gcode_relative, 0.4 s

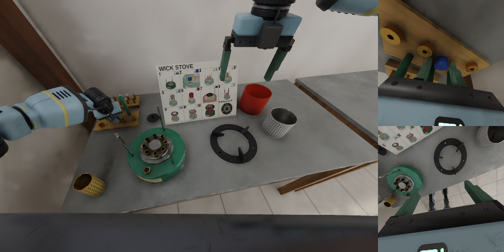R 499 -146 373, 0 0 -100, 0 -100 0, 110. L 664 416 30, 35 21 -91, -51 86 0, 43. Base. Camera 184 1 542, 64 0 -77, 1 -100 0

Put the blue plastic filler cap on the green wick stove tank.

T2 G91 G1 X0.0 Y0.0 Z-0.4 A0.0 B0.0 C0.0 S24.6
